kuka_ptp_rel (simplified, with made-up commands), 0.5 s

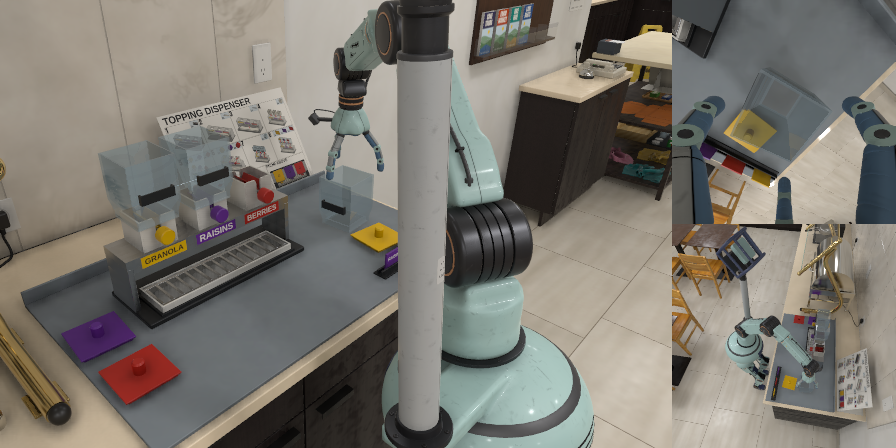R joints 29 37 76 3 63 52, 516 -289 170, 0 0 -100, 13 -99 0, 141, tips 0 -79 146, 68 39 146, -68 40 146. Torso joints 310. Base. Camera -338 643 698, 61 -63 -49, -72 -70 1

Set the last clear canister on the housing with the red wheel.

PTP_REL {A1 -0.20, A2 1.39, A3 1.19, A4 0.04, A5 -2.59, A6 0.06}
GRIP(129.6)
SET_thumb({thumb_x 0.0, thumb_y 5.9, thumb_z 0.0})
SET_index({index_x -5.1, index_y -3.0, index_z 0.1})
SET_middle({middle_x 4.5, middle_y -3.0, middle_z -0.3})
